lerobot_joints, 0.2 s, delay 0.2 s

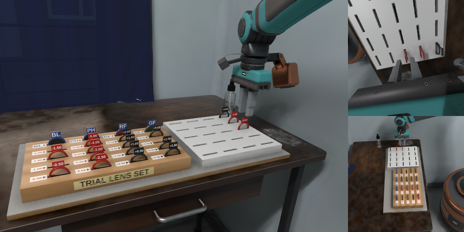R joints 16 4 108 0 68 73, 652 -174 90, 0 0 -100, 100 1 0, 22. Camera 68 317 338, 85 -39 -35, -40 -92 4
{"j1.pos": 16.4, "j2.pos": 4.1, "j3.pos": 107.9, "j4.pos": 0.0, "j5.pos": 67.8, "j6.pos": 72.9, "grip.pos": 20}

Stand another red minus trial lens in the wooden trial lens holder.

{"j1.pos": 16.4, "j2.pos": 4.8, "j3.pos": 109.7, "j4.pos": 0.0, "j5.pos": 65.3, "j6.pos": 72.9, "grip.pos": 0}
